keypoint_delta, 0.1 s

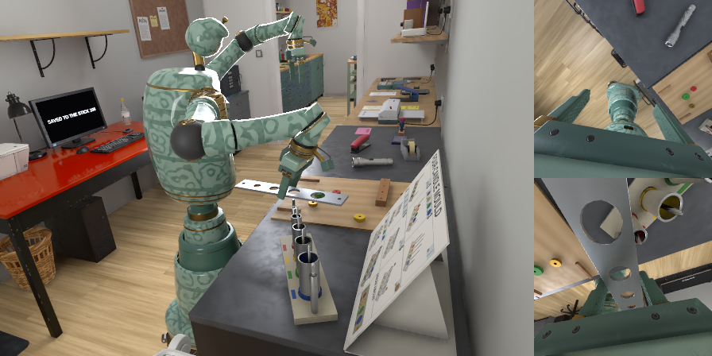R 21 406 885, -33 92 19, -51 0 -86, 56. L 109 201 1542, 0 100 0, 24 0 -97, 110. Base. Camera 569, -3 38 92, 100 8 0

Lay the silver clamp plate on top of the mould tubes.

R492494470512501495505500524 L500500500 B500500500
